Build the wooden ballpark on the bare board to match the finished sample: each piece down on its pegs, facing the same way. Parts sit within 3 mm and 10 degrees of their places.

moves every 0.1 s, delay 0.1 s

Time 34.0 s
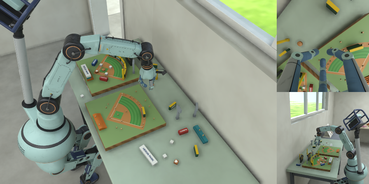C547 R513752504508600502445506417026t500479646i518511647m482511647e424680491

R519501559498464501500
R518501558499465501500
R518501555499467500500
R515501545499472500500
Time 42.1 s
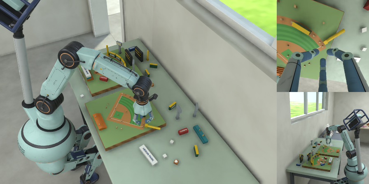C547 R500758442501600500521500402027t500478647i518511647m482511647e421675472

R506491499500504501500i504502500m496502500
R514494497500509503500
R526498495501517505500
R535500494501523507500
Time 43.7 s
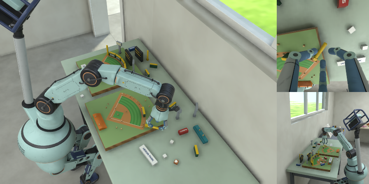C547 R519766439489599503476500403036t500474647i522513647m478513647e443696463

hold
R500501500
R500503499
R500508499
R500511500
R500513500
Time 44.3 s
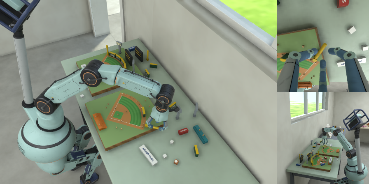C547 R519768439489599503475500403036t500474647i522513647m478513647e444696463

R500513500
R500509500
R500505500
hold
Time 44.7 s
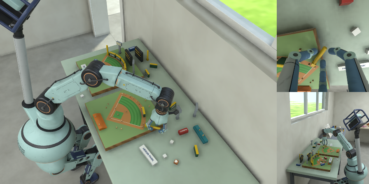C547 R519772439489599503475500403036t500474647i522513647m478513647e444697463

R500501500
Rt500505500i496498500m505497500
hold
Rt500505500i496498500m505497500
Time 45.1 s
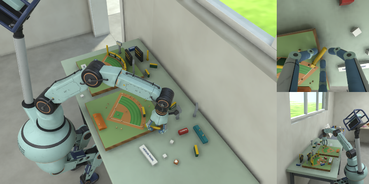C547 R519773439489599503476500403029t500478647i520512647m481511647e444697463

Rt500505500i496497500m505497500
Rt500505500i496497500m505497500
Rt500506500i496497500m505497500
Rt500506500i495498500m506497500
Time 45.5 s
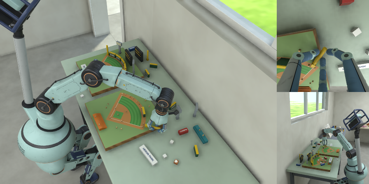C547 R519773439489599503476500403020t500482647i516509647m486508647e444697463

Rt500504499i495498500m506497499
Rt500501499i495497500m506496499
Ri495496500m506496499
Ri495496499m505496499
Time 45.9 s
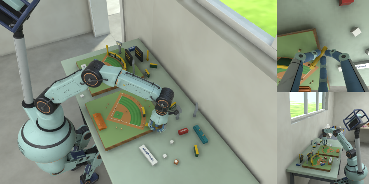C547 R519773439489599503476500403011t500484647i511507647m491506647e444697463

Ri495497499m504496499
Ri495497499
Rt500505498i495497497m505495496
Rt500507497i493496495m507493495
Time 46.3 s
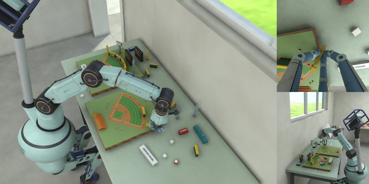C547 R519773439489599503476500403006t500483647i507504647m494506647e444697463

Rm507494495
Rt500508497i492496495m508493495
Ri491495495m509493494
Rt500509496i490494494m510492493
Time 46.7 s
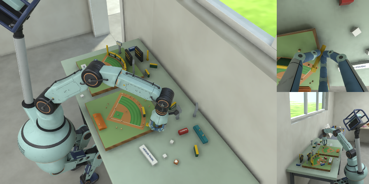C547 R519773439489599503476500403005t500485647i507504646m495505647e444697463

Rt500507497i492495495m508493495
Rt500502499i497498499m502498499
Rt500499500i501501500m499501500
Rt500496500i503502500m497501500
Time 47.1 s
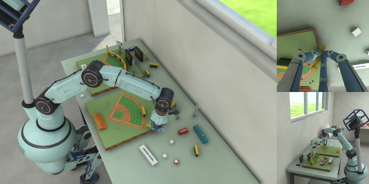C547 R519773439489599503476500403006t500485647i507505647m495506647e444697463

Rt500494500i504502500m495502500
Rt500485500i513507500m482508500
Rm481508499
Rt500489500m488505500
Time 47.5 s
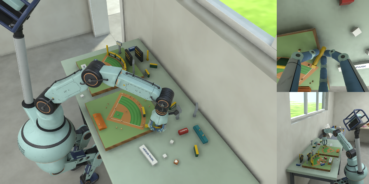C547 R519773439489599503476500403032t500472647i518510647m481512647e444697463

Rm496501500
Rt500499500i502501500
Rt500503500m501499500
Rt500506500
hold
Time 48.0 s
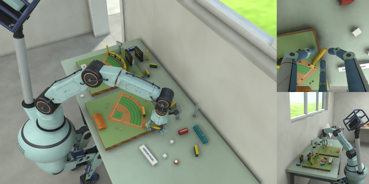C547 R519773439489599503476500403039t500469646i522513647m477513646e444697463

Rt500503500
hold
Rt500501500
Rt500501500
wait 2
R499499501
R497497501
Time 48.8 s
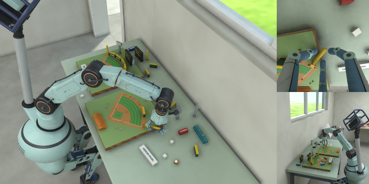C547 R519773439489599503476500403036t500474646i522513647m478513646e444696464

R494497502
R492498502500501500500
R493500502
R494501502
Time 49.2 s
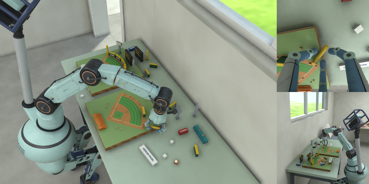C547 R516772440489599503475500403036t500474646i522513647m478513646e442694465

R496502501
R498502501
hold
hold
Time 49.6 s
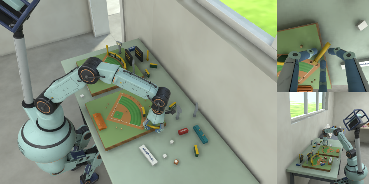C547 R514773440489599503475500403036t500474646i522513647m478513646e441693465

Rt500505500i495497500m504498500
hold
Rt500505500i495497500m504497500
Rt500505500i495497500m504497500
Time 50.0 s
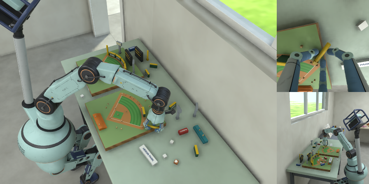C547 R515773440489599503475500403026t500479646i517510647m481511647e441693465

Rt500505500i495497500m504497500
Rt500505500i495497500m504498500
Rt500505500i495497500m504498500
Rt500499500i499499500m505497500
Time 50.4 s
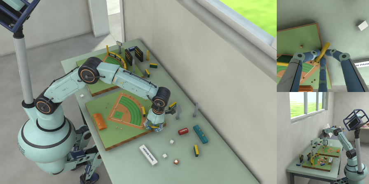C547 R515773440489599503475500403016t500484647i513508647m485509647e441693465

hold
R500501500m505497499
R500501500m505497499
Rt500501500m505497500
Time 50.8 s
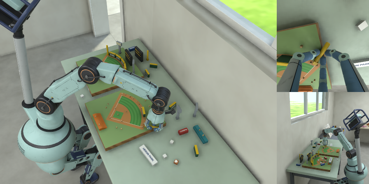C547 R515773440489599503475500403014t500482647i512507647m491506647e441693465

Rm504497500
Rm505496500
Rt500503499i496498498m503497498
R500501500500501500500t500507497i491495496m507494495
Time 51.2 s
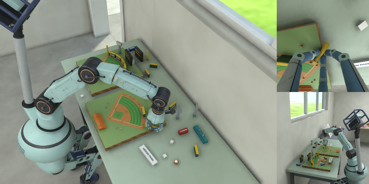C547 R514773440489599503475500403011t500482647i512507647m494506648e441693465

Rt500511495i488493493m511492491
R500501500500500500500t500511495i489493493m510492492
Rt500511495m510492493
hold
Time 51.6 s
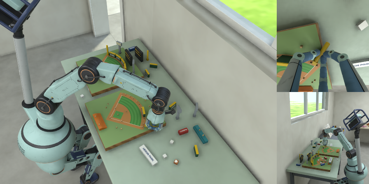C547 R514773440489599503474500403006t500483647i507505645m496505645e441693465

hold
R500496500
R500490499
R500478499i491494495
R500469500
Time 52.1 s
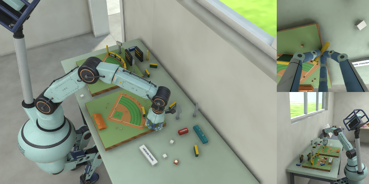C547 R514770440489599503474500403005t500484646i507505645m496504645e440692465

R500470500501499500500
R499478500503497499500
R497489499508493497500
R496496499513488495500
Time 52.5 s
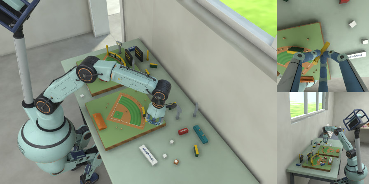C547 R514758440490599506477504403005t500484646i507505645m496504646e438690464

R494500498518483493500
R493501497521480490500
R492501497521480488500
R492501497521480486500
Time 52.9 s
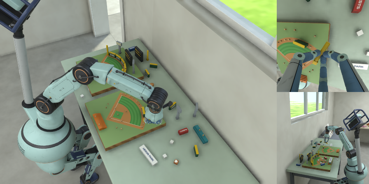C547 R512758440497595531505531405005t500484646i507505645m496504646e436689458

R493501498521480484500
R493501498520481482500
R493501498520482481500
R492502498519483480500
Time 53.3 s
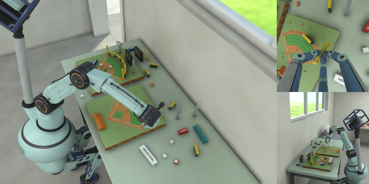C547 R508758440507578562545552428005t500484646i507505645m496504646e435690450

R493502498518484479500
R492502498518485477500
R493502498518487476500
R493502499518489475500
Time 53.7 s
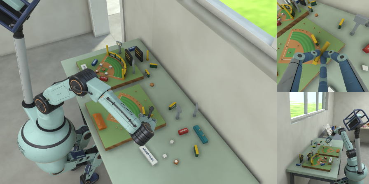C547 R505758440514555582576547455005t500484646i507505645m496504646e436694442

R493502499517491474500
R492502499517492474500
R493503499516493474500
R494503499515495474500
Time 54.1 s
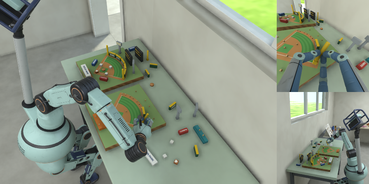C547 R503758440519530594593526473005t500484646i507505645m496504646e438700435

R495502500512497478500
R496501500509499484500
R498500500505500491500
R499501500503500496500
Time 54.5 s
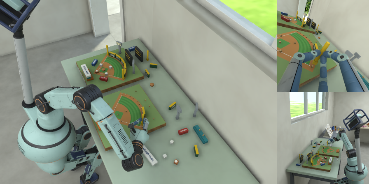C547 R501758440521508597598502479005t500484646i507505645m496504646e440705432

R499503500
R500504500
R500505501
R500506501
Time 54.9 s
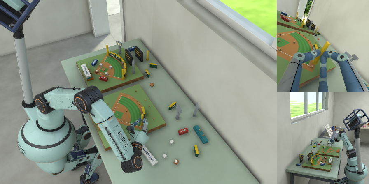C547 R501759440521506598598500479005t500484646i507505645m496504646e440706431

R500505500
hold
hold
hold
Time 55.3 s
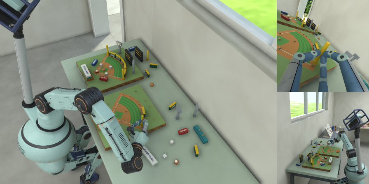C547 R501761440521506598598500479005t500484646i507505645m496504646e441707431

R499501500500501500500
R499502499499503500500
R498503499499505500500
R498503499499506500500
R498502500500505500500
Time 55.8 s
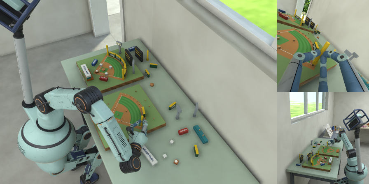C547 R500762439527507596596500473005t500484646i507505645m496504646e439705432

R499502500500504499500
R500503499
R500503499500501500500
R500503500
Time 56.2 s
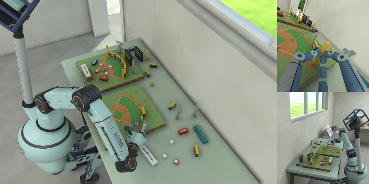C547 R500763439531507595595500469005t500484646i507505645m496504646e438704431

R500503500
R500504500t500507497i494496496m506494495
R500504500t500505498i496497498m504496497
R500503500
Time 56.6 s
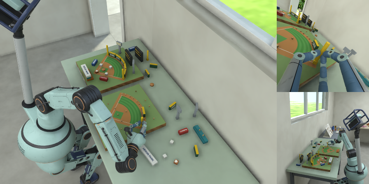C547 R500764439531507595595500469005t500484646i507505645m495505646e439705431

R500503500
Rm505496497
Rt500502499i494498497m507497496
Rt500500502i498501501m502500501
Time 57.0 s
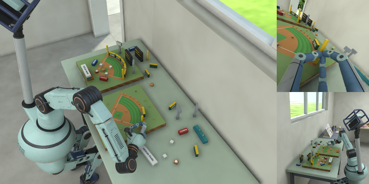C547 R500765439531507595595500469001t500488644i507502645m495502645e439705431

Ri498501502
Rt500501502
Rt500493501i508506500m490507500
Rt500484500i514509499m484510499
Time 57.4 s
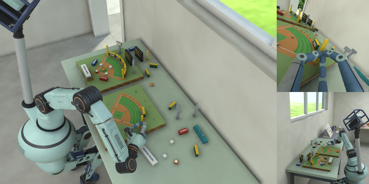C547 R500765439531507595595500469005t500487647i509504647m493504647e439705431

Rt500484500
R500499500t500493500i508505500m491505500
Rt500500499
Rt500502500
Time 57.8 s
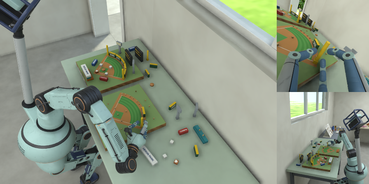C547 R500765439531507595595500469034t500473647i521512646m479512646e439705431

hold
hold
hold
hold
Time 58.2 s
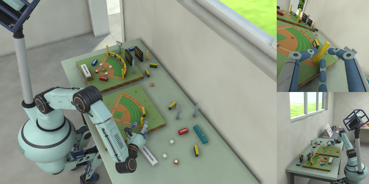C547 R500765439531507595595500469034t500475647i521512646m479512646e439705431

hold
hold
hold
hold
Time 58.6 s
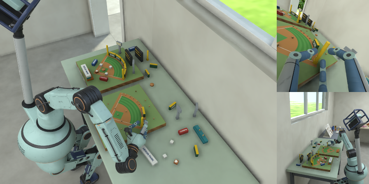C547 R500765439531507595595500469034t500475647i521512646m479512646e439705431

hold
hold
hold
hold
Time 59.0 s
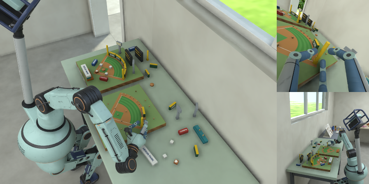C547 R500765439531507595595500469034t500475647i521512646m479512646e439705431

hold
hold
hold
hold
